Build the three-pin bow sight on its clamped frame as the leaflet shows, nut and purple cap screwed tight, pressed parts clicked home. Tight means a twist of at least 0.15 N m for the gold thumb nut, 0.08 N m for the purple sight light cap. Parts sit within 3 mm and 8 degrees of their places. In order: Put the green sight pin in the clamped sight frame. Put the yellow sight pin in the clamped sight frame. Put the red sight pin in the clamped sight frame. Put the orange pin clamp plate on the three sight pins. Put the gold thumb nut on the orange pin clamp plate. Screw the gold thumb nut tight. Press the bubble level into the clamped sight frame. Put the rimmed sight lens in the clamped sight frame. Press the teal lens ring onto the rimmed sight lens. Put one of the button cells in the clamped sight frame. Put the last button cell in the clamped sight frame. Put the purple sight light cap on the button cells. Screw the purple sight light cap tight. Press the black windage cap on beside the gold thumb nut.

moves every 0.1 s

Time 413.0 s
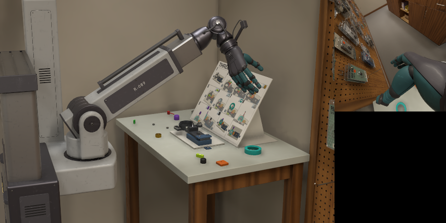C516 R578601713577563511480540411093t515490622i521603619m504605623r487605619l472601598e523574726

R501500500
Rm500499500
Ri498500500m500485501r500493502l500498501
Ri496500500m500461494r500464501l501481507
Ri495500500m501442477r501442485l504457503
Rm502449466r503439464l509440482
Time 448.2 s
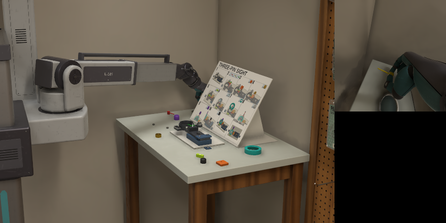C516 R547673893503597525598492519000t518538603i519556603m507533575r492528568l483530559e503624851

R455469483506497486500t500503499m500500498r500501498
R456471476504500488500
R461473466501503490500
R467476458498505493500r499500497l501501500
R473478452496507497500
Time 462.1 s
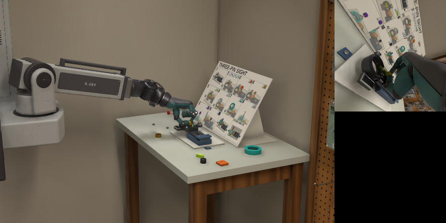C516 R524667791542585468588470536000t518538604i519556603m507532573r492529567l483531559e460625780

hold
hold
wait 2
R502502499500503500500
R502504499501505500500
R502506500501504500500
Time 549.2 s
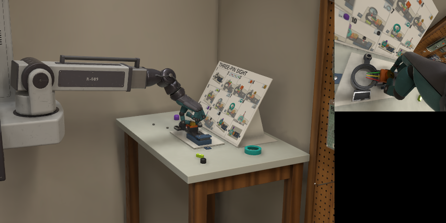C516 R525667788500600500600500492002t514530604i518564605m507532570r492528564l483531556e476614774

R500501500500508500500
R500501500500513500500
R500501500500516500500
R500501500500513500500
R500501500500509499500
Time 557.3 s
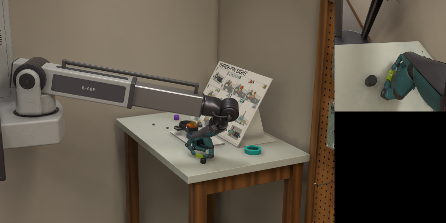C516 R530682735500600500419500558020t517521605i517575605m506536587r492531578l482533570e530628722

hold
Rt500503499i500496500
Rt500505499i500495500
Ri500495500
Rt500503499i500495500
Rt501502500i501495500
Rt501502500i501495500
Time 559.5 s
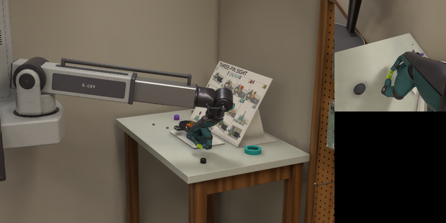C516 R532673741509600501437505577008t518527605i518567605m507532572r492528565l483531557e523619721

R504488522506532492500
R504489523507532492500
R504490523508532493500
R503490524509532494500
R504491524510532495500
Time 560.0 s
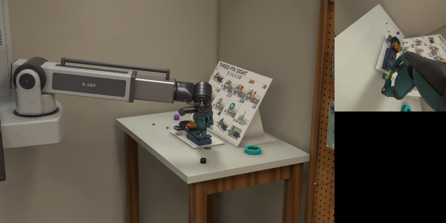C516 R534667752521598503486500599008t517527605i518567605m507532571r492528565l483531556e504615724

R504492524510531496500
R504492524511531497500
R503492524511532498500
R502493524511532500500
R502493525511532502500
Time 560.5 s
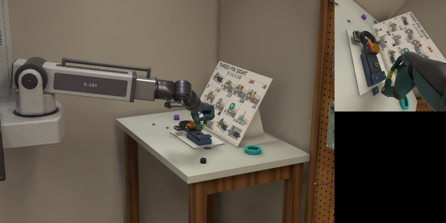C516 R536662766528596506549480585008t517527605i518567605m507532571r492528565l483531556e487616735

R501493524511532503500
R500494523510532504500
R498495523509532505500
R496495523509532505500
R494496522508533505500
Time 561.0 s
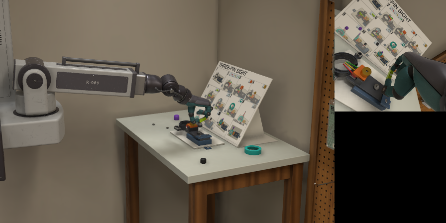C516 R535659779524597509589475538008t517527605i518567605m507532571r492528565l483531556e476615753

R491497521507533505500
R489498519507533505500
R487498517506533504500
R485499515505534503500
R482501515505534503500
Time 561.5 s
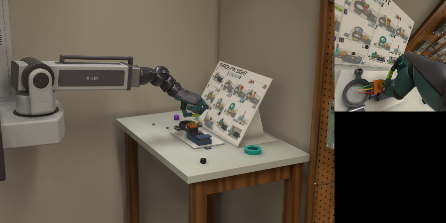C516 R528658789521597509595482476007t517527604i518567605m507532571r492528565l483531556e469612774

R480502514505533503500
R479504513504533502500
R478507512504532502500
R477510511504532502500
R478513510503529501500
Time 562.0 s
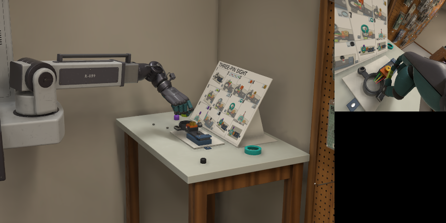C516 R517660795522597506569489428007t517527604i518567605m507532571r492528565l483531556e466613795

R480517508502524501500
R486519505502517501500
R494518502501509501500
R498513501
R500506499500501501500
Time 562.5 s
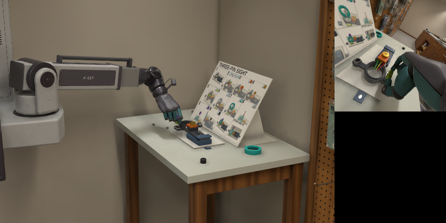C516 R510669798524597503542493410007t517527604i518567605m507532571r492528565l483531556e465620803

hold
R501500499
hold
hold
R502504499500500499500
R502507498
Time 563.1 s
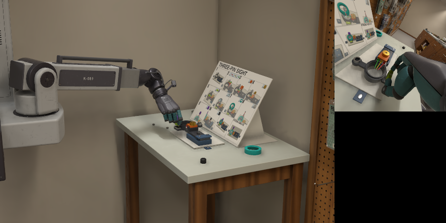C516 R510670798524597503541492409007t517527604i518567605m507532571r492528565l483531556e465621803

R502506498
R501504499
hold
R499501500
hold
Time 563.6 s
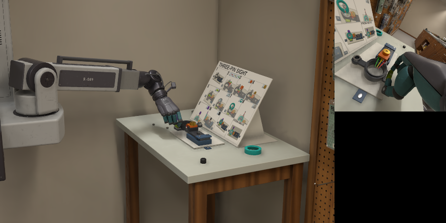C516 R509672798524597503541492409007t517527604i518567605m507532571r492528565l483531556e465622803

R499500500
R500500500500500504500
R502501500500500509500
R503501500499500511500
R503501499499500511500
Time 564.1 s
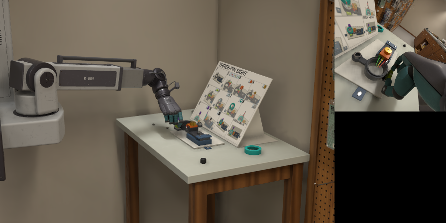C516 R509672798512599502542497409007t518527604i518567605m507532571r492528565l483531556e469621804

R502501499499500511500
R502501499499500509500
R502501499499500505500
hold
R501501499500500501500
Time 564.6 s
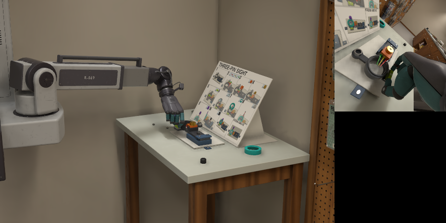C516 R509673798501600501542500409007t517527604i518567605m507532571r492528565l483531556e475619805

hold
hold
Rt500504498i501495498
Rt500501500i500501500r500499500
Rt500499500r500499500
Rr500501500
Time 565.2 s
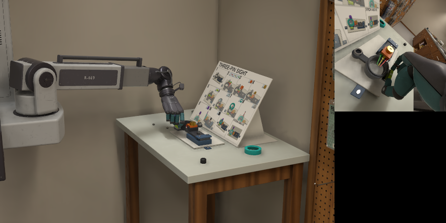C516 R509673798500600501542501409009t518527604i517569606m507532571r492527565l483531556e476619805

Rt500498500i500501500r500501500
Rt500498500
Rt499495501i499504500
Rt499497501r500500499
Rt500499500m500501507r499501504l500500506
Rm500502510r499501506l499500505
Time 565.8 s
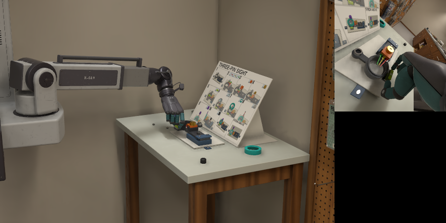C516 R509673798501600501542500409015t517522605i517573606m507532572r492528566l483531558e475619804

R501498499m500502511l499501509
R501495499m499503509r500501503l500501505
R501493500m499503506r500501503l500500503
R501493500r500501503l500501502
R501495499m500501502r500501503l500501502
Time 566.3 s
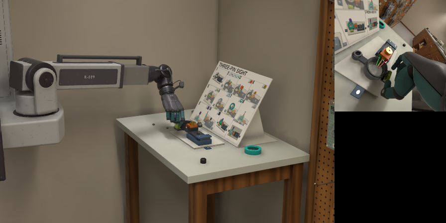C516 R509671798501600501542500409017t517523604i517573606m506536585r492530573l482531565e475617805

Rr500501503l500501502
R501499499r500501503l500501505
hold
hold
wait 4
R502500498
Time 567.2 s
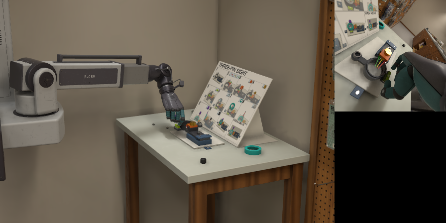C516 R509670798501600501542500409017t517523604i517574606m506536586r492531578l482533570e475617805

hold
R501500499
hold
Rt500502500i501498500
Rt500505500i501494500
hold
Ri500494499
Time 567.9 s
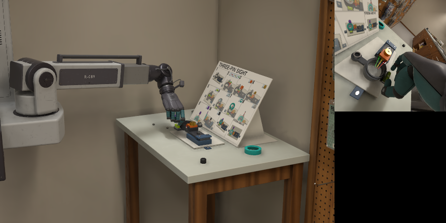C516 R509670798501600501542500409011t517526604i518569606m506536586r492531578l482533570e476617804

Ri500495499
Rt500502500i501495499
Rt500502499i501495499
Rt500503499i501495499
Rt500503500i500495499
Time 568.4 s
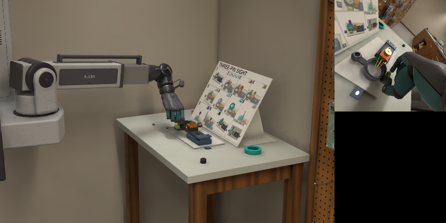C516 R509670798501600501542500409005t517529604i519562605m506536586r492531578l482533570e476617804

Rt500504500i500495499
Rt500504500i500496499
Rt500504500i501496499
Rt500504500i500496499
Rt500504500i500496499
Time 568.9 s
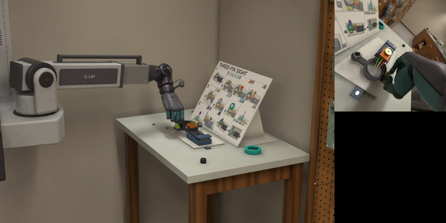C516 R509670798501600501542500409000t517536604i519555603m506536586r492531578l482533570e476617804

Rt500504500
Rt500504500i500499500
R501501499t500504500
R501503499
R501505500t500503500
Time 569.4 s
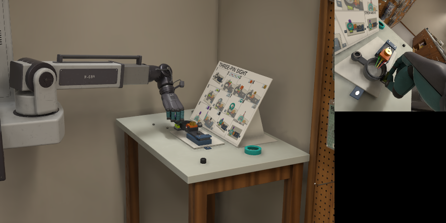C516 R509670798501600501542500409000t517541605i520553603m506536586r492531578l482533570e476617804

R501506500
R501507499t501499499
R501509499t501501498i501496497m500500499r500499498l500500499
R502510499t501504497i501494496m500498496r500499496l501499496
R502510499t501506498i501493497
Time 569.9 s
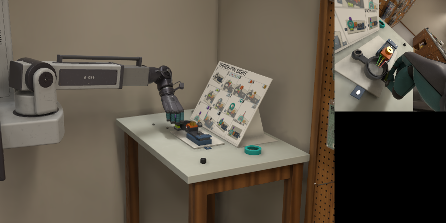C516 R509672798501600501542500409000t517541601i520552600m506535585r492531577l482532569e476619805

R501510499m500498496r500499496l502499496
Rm500498496r500499496l501499496
Rm500499496r500499496
R502505499m500499496r500499496l501499496
R502500499m500499496r500499496l501500496
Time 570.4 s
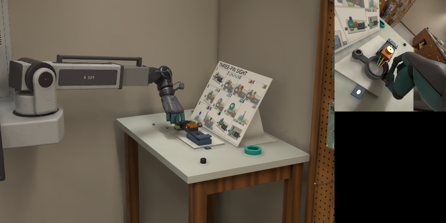C516 R509672798501600501542501409000t517542600i522550600m506533579r492529571l483531562e476619805

R501496498t502506500m501499496r500499496
R501493499i500495497m501499496r500499496l500500497
R501492499t502507497m500499496r500499496l500500498
R501493499m500500497r500500496l500500498
R501496499m500500497
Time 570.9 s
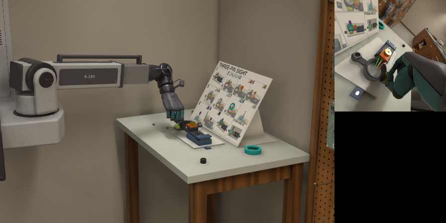C516 R510669798501600501542500409000t517541603i520551602m507532573r492528566l484531557e476616804

Rm500501498r500500497
Rm500501498r500501497
Rt501506497i501496497m500500498r500500497l500500499
Rt500501500i500500499m500500499l500501500
Rm500500503r499501500l500500503
R501499500t501500500i500501499r499501501l500500502
R501492502501498499500t500494503i499507502r499500503l500500502
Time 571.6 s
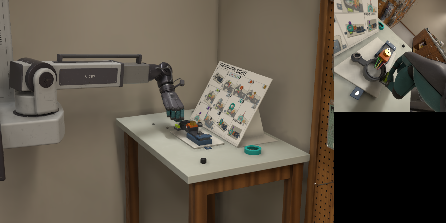C516 R510668798501600501542500409000t517541603i520553602m507532572r492529565l483531557e476616804

R501485507502496498500t498482506i497520506m499502511r500499506l500500508
R501484518504490495500t497475505i495528507m499502508r500502508l500501512
R501487529506483491500i496523505r500501506l500501507
R501491535506480489500t500487500m500503507r500501503l500501503
R501494538506479489500r499501503l500501502
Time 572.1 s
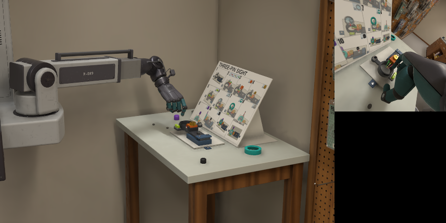C516 R510661812513599510565500424030t515514609i515583610m506535584r492530574l482531566e467611807

R501497540505478489500i500501500
R501499541504478489500r500501503l500501502
R500500542502479489500t500501500i500499500l500501502
R500500543501479489500t500501500
R500501544500478490500l500500502
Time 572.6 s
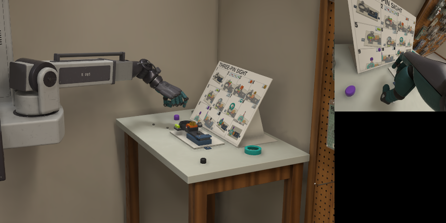C516 R511660833525595520586488451031t515513609i515582610m506537587r492531578l482533569e457615814

R500502544498478491500
R502503544497479492500
R504503544495479494500
R507504543493478496500
R510505541493477497500
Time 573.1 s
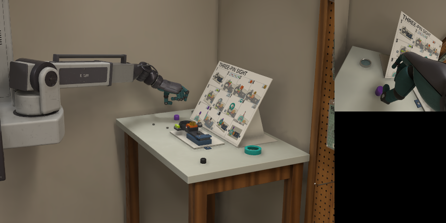C516 R513662860527594522596474495031t515513609i515582610m506537587r492531578l482532570e457619825

R515506538491477499500
R520507535490477501500
R525509532489477504500
R528510528489477506500
R530512525490477507500
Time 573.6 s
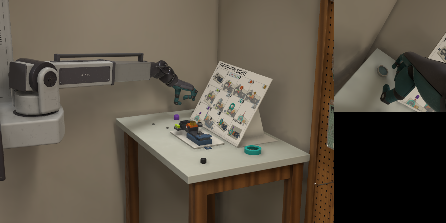C516 R524667877514598511590483540031t515513609i515582610m506537587r492531578l482532570e475620836

R531513521490478508500
R528515516492481509500
R523516512494485508500
R515516506496491505500
R507514502
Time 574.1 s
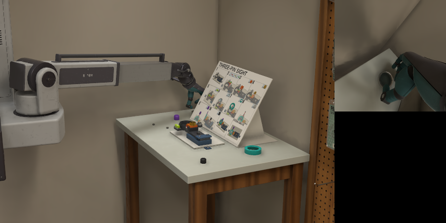C516 R535675884500600500577500563031t515513609i515582610m506537587r492531578l482532570e498622844

R503508499
hold
hold
hold
hold
R501505498
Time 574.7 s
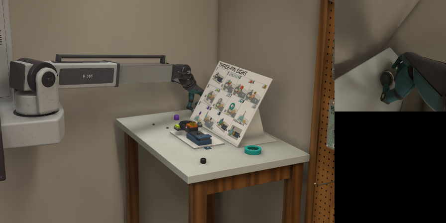C516 R535676884500600500577500563031t515513609i515582610m506537587r492531578l482532570e499623844

R501510497500499500500
R501511497
R501508498
R500504499
hold
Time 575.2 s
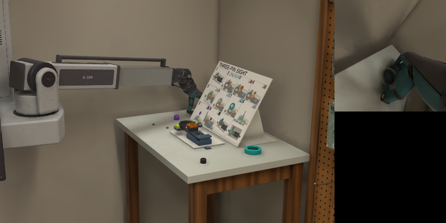C516 R535681883500600500577500564031t515513609i515582610m506537587r492531578l482532570e499627844

hold
R501500499
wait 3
R500501499t501504498i501497496
R500503499t501505497i501495495
R501503500
R501502500t500500499i500500501
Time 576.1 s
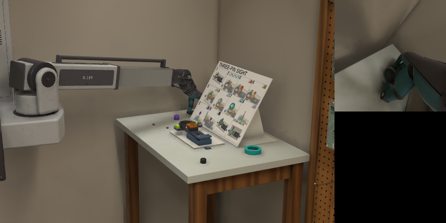C516 R535682883500600500577500564026t516517607i516579606m506537587r492531578l482532570e499628844

Rt499502500i500497501m500499498r500500498l501500499
Rt500504500i501494500m500498496r500499496l501499496
Rm500498496l502499496
Rt501505499i501494498m500498496r500499496l502499496
Rm500498496r500499496l502500496
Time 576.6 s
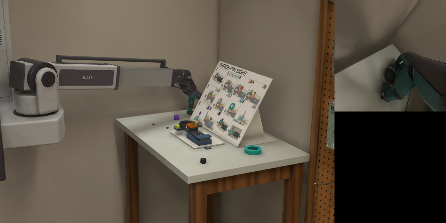C516 R535682883500600500577500564024t516518606i516579606m506534582r492530574l483531565e499628844

Rm500498496r500499496l501499496
Rm500499496r500499496l501499496
Rm500499496r500499496l500499496
R500499499m500499496r500499496
R498492498501500499500m500499496r500499496l500500498
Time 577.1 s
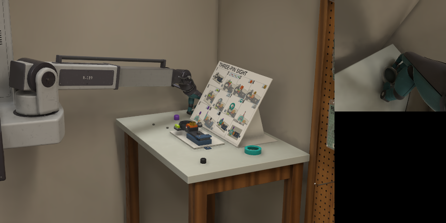C516 R535682883500600500577500564023t516518606i516579606m506532576r492529569l484530559e499628844

R494483497502501497500m500499496r500499496l500501498
R482478491506501493500
R471476484510501488500m500500497r500500497
R466477475512502485500
R466480467512503486500
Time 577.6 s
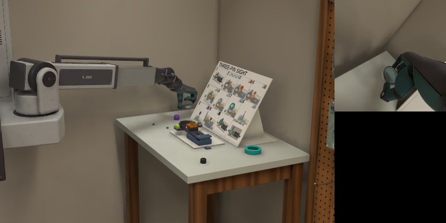C516 R523670875520597515576475560022t517518606i516579606m507532571r492528565l483531557e481624832

R474484456511504490500m500501498r500501498
R484486448509504494500
R494488443506505498500
R500490441502505501500
R505493441498505504500
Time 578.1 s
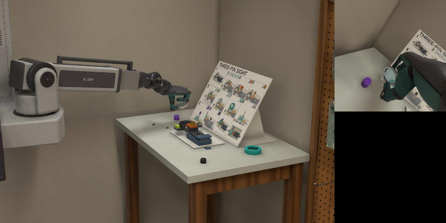C516 R517663847528593523579464550023t517518606i516579606m507532569r493529564l483531557e465623803

R507494442495505506500
R508496444492505508500
R508497446489506508500
R507499448487506508500
R506501450485506508500
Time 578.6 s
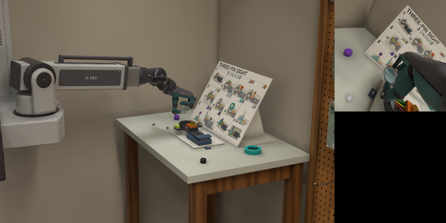C516 R519662817516599505587484546023t517518606i516579606m507532569r493529564l483531557e468615785

R506503456485505508500
R505505464486504507500
R504508476490503505500
R502509487494502503500
R502507494496501501500
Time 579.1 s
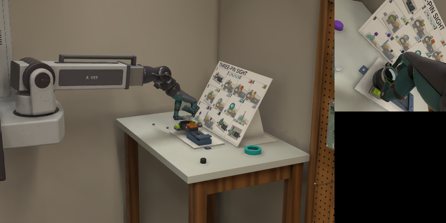C516 R520665803507599487591499542023t517518606i516579606m507532569r493529564l483531557e472613780

R501504497
hold
hold
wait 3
R501503499499500500500
R500505498498500501500
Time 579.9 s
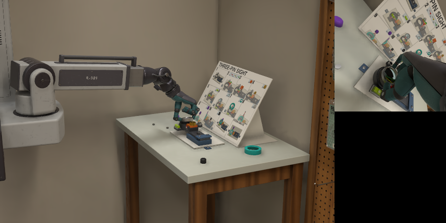C516 R520667802507599484591500542023t517518606i516579606m507532569r493529564l483531557e472614781

R500505499
R500504499
R500503500
hold
R500500501
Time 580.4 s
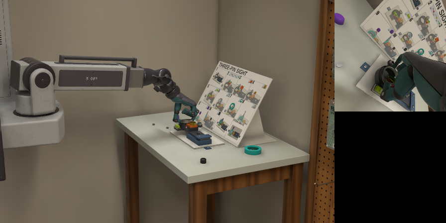C516 R520668802506598484591501542023t517518606i516579606m507532569r493529564l483531557e472615781

R500500501501500500500t499505499
R501501500503500501500
R501502499505500503500
R501502499506500503500
R502501498507500503500
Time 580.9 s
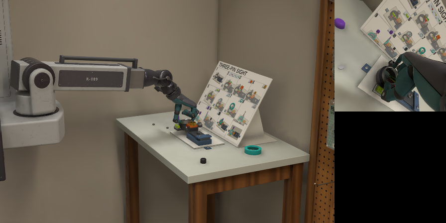C516 R519669802503600491591501542023t515518606i516579606m507532569r493529564l483531557e473616779

R502500498507500503500
R502500498506500503500
hold
hold
hold
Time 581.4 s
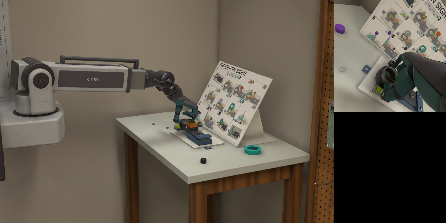C516 R520669802500600498591501542023t515518606i516579606m507532569r493529564l483531557e475616776

Rt500502500i500497499
R501499500t501500500i500499500r499500500
R501498499t500499500i500500501r500500499
R501497499i500501502r501500500
R501497499t499498501i500501503r500500499
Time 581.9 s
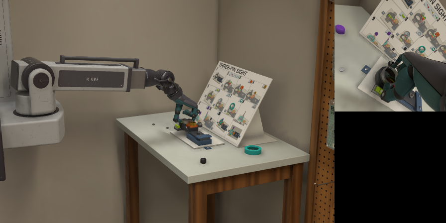C516 R520668802500600498591501542025t516517607i516581608m507532569r493529565l483531557e475615775

R501497500t499497501i500501503
R501496500t498494505i499504507
R501496500t499496504i499503504m500501506r500500503l500500502
R501496499t500497504m500502509r499501506l500500509
R501496499m500502509l500500506
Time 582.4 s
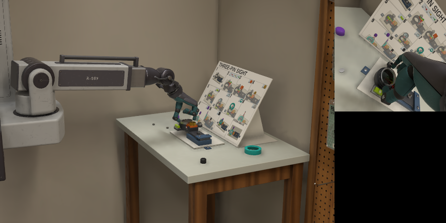C516 R520666802500600498591501542033t514511612i515584613m507534576r492529569l483531562e475613776

Rm500503509r499502509l499501509
Rm500502507
Rm500501506l500501506
Rm500501504r500501502
Rl500501502
Rr500500501l500501502
hold
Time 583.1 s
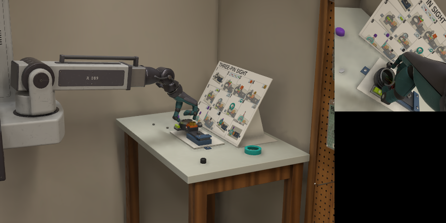C516 R520666802500600498591501542034t515511612i515584613m507536586r492531578l482532570e475613776

R500503500
R500506500
R501507499
R501506499
R501504499
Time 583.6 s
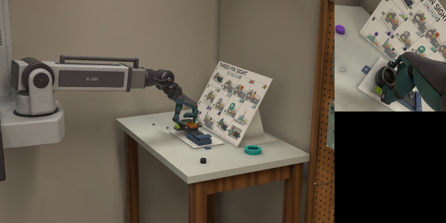C516 R519668802500600498591501542035t515511612i515584613m507537586r492531579l482532570e475615776

R501503499
hold
hold
Rt500501497i500499497
Rt501505495i501496493
Rt501505495i501495493
